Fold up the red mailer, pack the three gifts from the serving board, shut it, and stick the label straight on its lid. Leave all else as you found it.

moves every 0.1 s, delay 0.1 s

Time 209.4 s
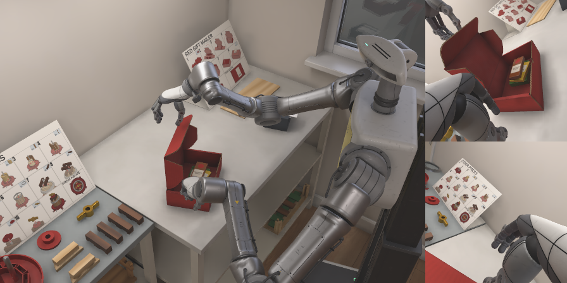C540 R464743566488599497402489519051t513517634i525584635m507585635r488585631e556750594 L488784506487599509540514409013t515470634i516429636m507453580r489456571e538755399

hold
R503499500 L501499500
L501499500
hold
R501499500
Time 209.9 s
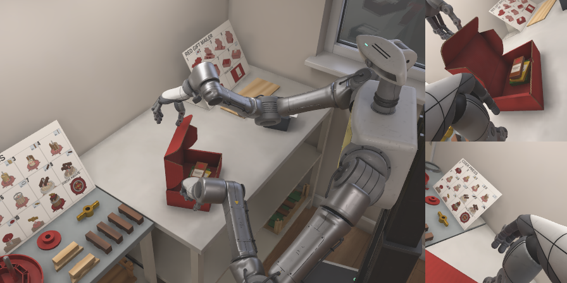C540 R464743565488599497402489519051t513517634i525584635m507585635r488585631e556750593 L488784506487599509540514410013t515470634i516429636m507453580r489456571e538755399

hold
R507502499500501499500e502500505 L494500499501503500500t500502500i500498500
R521510497499501498500e509505514 L475500496504511501500t499505500i500495500
R532516495499501497500e515514514 L458500498507515501500t499507500i500493500
R537516494499500497500e516519508 L448499509508512501500
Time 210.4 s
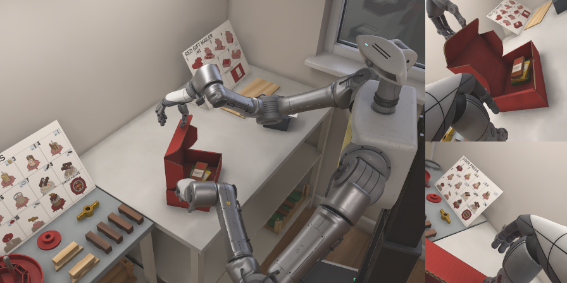C540 R469745564490599497402491520051t513517634i525584635m507585635r488585631e558751596 L482784505487598514531517407018t515473635i517426636m507453580r489456571e537752398

R537516492499500496500 L447499521507506500500
R537519492499500496500t500499500 L449499530505503500500
R538524492499500496500 L456499536503501500500
R538529492499499497500t500497500 L467499542
R537533493500499499500t499497501 L481500548
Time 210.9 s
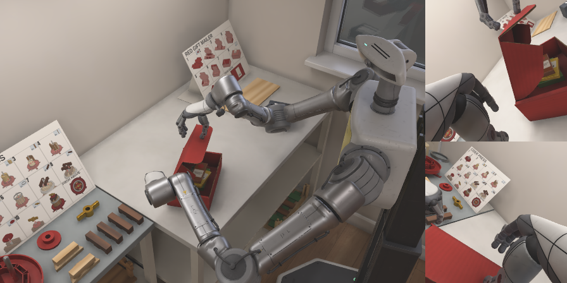C540 R488756560495600495402496520049t513519634i525584635m507585635r488585631e567763598 L456785518490597524523526406024t514477634i516422636m507453580r489456571e523746413

R534537493501499503500 L498502554
R529536494501498508500t500498501 L510503558
R519528497500498513500t500499500 L516504560
R510518499500499514500 L517505559
R504510500500500510500 L516506556
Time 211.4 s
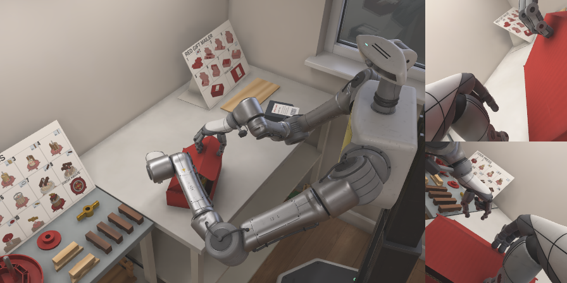C540 R501772558480598496403481518053t513515634i525584635m507585635r488585631e590781601 L456787549490597524523526406024t514477634i516422636m507453580r489456571e516751441

R501507501501500506500t500501500 L515507553
R500504501500500505500t500502500e509502506 L514507552
R500503501500500504500e508501505 L515509546
R500502501500499503500t500503500e505501503 L515513532
R499501500 L513514517
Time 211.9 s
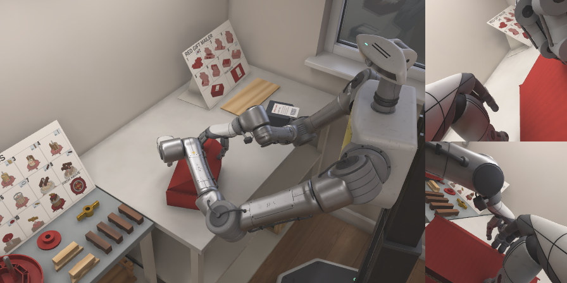C540 R501775558473596496405474518053t513515634i525584635m507585635r488585631e595783602 L462791571490597524523525406024t514477634i516422636m507453580r489456571e516753459

R499500499500500501500 L508509506
Rt501503499
R500500500
hold
R500501501500500501500t501503500 L502499499
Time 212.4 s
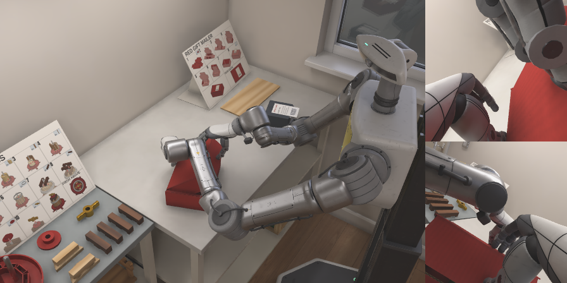C540 R501775558472596496405473517052t513516634i525584635m507585635r488585631e595783603 L465794574489596524523526406024t514477634i516422636m507453580r489456571e518756463

R498502502500499502500 L506499499
R496505503501499503500 L508499498500499500500
R496508502501499503500
R497509501500499504500t501504500m499499500 L504500500
R498509500500500504500
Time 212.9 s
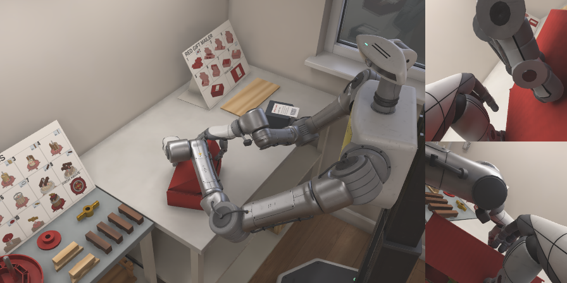C540 R499777559468595496406469516052t513516634i525584635m507585635r488585631e598784604 L466794574489597524523526406022t514476634i516422636m507453580r489456571e519757462

R499510500500500503500
R500511500 Lt500502500
R502510500t501505501
R503510499500500501500 Lt500503499
R502509499m501499500
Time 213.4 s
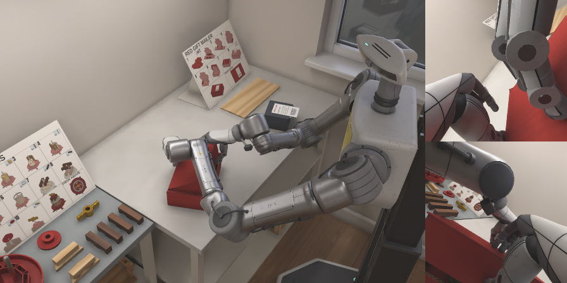C540 R499782559465594496407466516054t513515634i525584635m506586635r488585631e602786603 L466794574489597524523526406022t514476634i516422636m507453580r489456571e519757462

R501506500t501507500
Rt501506499m501499500 Lt499504500
Rt501510499i500496500m500498500r500496500 Lt499504501
Rt501510499r500495500 Lt499505501
R503501498501500500500t501509499m499497500
R511502495504502501500t501509499r500499500
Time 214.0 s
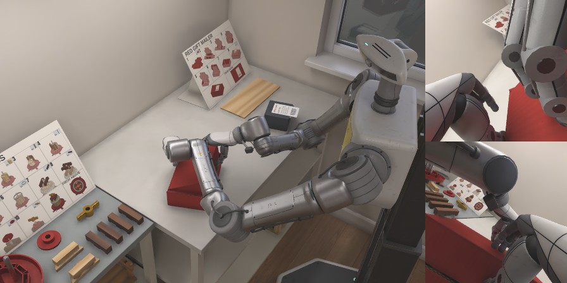C540 R500784559464593496407465516054t513514635i525583635m507586635r488583632e604787603 L466794574489597524523526406023t514477634i516422636m507453580r489456571e519756462

R517503493507503499500t501509499r500498499
R518504492506503495500t500507499i500496499
R514505494503502489500t500505499i500495499m500496499e488497495 Lt500499500
R507505497499501482500t499503500 Lt501497500
R502508499496500476500t500501500i500497500
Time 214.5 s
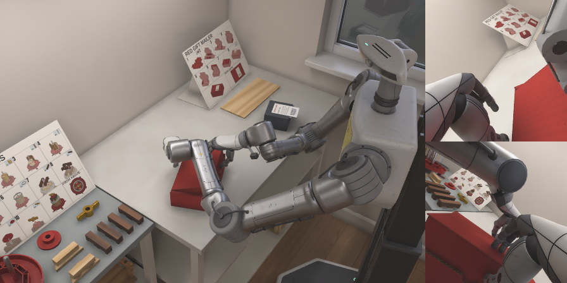C540 R507786557473596504405473517044t514523633i525582635m506585635r488581631e601787599 L467794574489597524524526406026t514480634i516422636m507453580r489456571e519757462

R500513499495500474500m500498500
R501514499496500478500t499497500i500502500m500500501r500503500
R501508499498500488500t499496501m500500501r500502500
Rt499494500i500504500m500502500r500503500
R502501500500500499500t499496500
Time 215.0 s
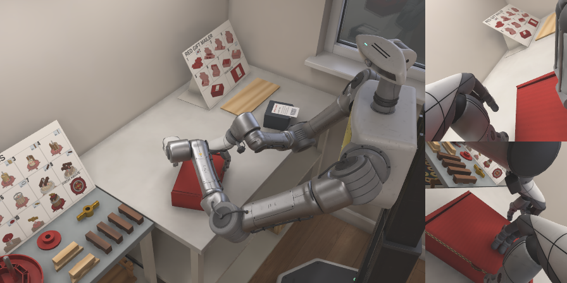C540 R508791556506600499402506518046t514520634i525582635m506583635r488583631e592784595 L466794574489596524524526406024t514477634i516422636m507453580r489456571e519757462

Ri500504501
Rm501501501
R500500500
hold
Ri500504500
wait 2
R500501500
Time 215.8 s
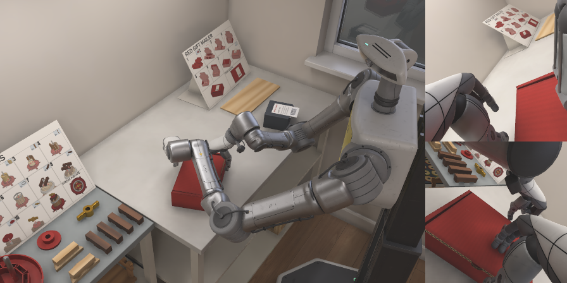C540 R508791556507600499402507518051t513517634i525584635m507584635r488585631e592784595 L467794574489596524524526406024t514477634i516422636m507453580r489456571e519757462

R499502500
Rm500501500
Ri500503501
hold
R500502500i500504501
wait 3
Ri500505500 L500499500
hold
Rm499500500
Ri500506501
hold
R500494503500500501500t501503500i501499500m500497500r500497501 L497492498t501497500i500505499
R500480508501500502500t501507500i501494500m501493500r500493501 L491479493t501494500i500506499
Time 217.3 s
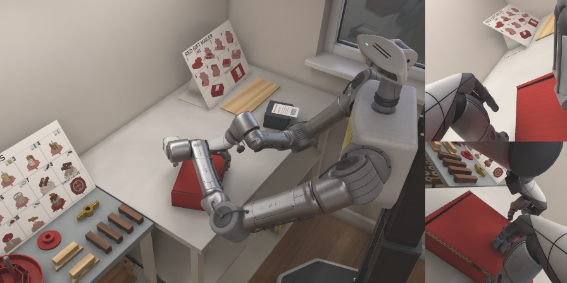C540 R508791556506600498402507517051t513517634i524584636m506585635r488585631e592784595 L466794574489596524524526406024t514477634i516422636m507453580r489456571e519756462

R500473521502500506500t502510500i500488499m501491500r500490500 L491471479500501498500t502491500i500506500
R501480539503500512500t502510500i500488500m500490500r500495500 L499473458499503496500t501496500
R502490552503501516500t500502500i500499500m500499500r500496500 L506478442499503494500t501497500i500504500
R502494556503500518500t500507498i499497499m500498499r500496500 L509480437499503493500t500497499i500505499
R501495557504500519500t500499500i500498500m500498500r500497500e547500535 L508480437499504493500t501482495i502518494m500500498r500500498
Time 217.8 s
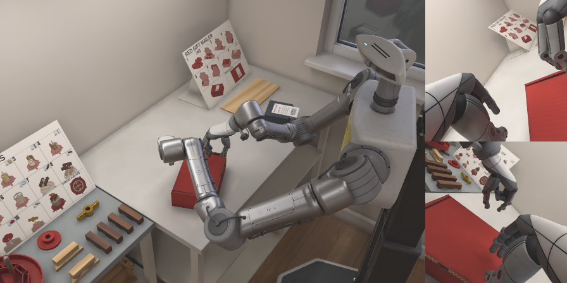C540 R507783571492600501402492518030t515528634i525573635m506574635r489576632e598783605 L465783559494597523522524406013t515470634i517429636m507453580r489456571e516751448

R500495558504500519500i500499500m500499500r500498500e548498532 L507481437498504493500t500499500i500501500m500500501r501500500
R500496546503500514500t500503500i500498500m500499500r500499500 L506485451499503494500t500495499i501505499m499500500r500500499
R501498524502500507500t500499500i500499500m500499500 L504492475t501485494i503515494m500500497r500500497
Ri500501500m500501500 L502498492499501498500t499505502i499495502m500500501r500500501
R500500500500501501500t500504500i500498500m500499500 L501500499t498510503m500500502r500500502
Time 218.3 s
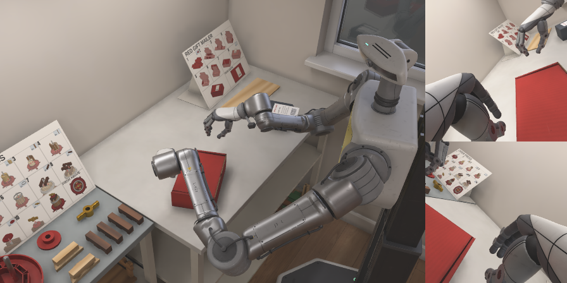C540 R506780595467594506407466516027t515529634i525571635m507573635r489572631e617783619 L468775533503597523520522404000t518456631i519444631m507453578r489456569e517745425

Rt501512497i499494498m500497499
Rt501516496i499491498m500495499
Rt499497501i500502501m500499501 B496502497
Rt499497502i501502501m500501501 B485508490
Rt498490503i501505502 B472517481
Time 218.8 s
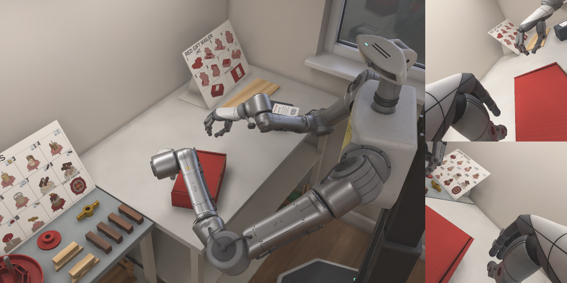C540 R506780595466594506408466517012t517540631i524566634m507570634r489572631e618783618 L469775533504597522519521404009t516467634i517432636m507453581r489456572e517745425

B463523475
B463523474
Ri500501500 B470518479
B484509489
R496504505
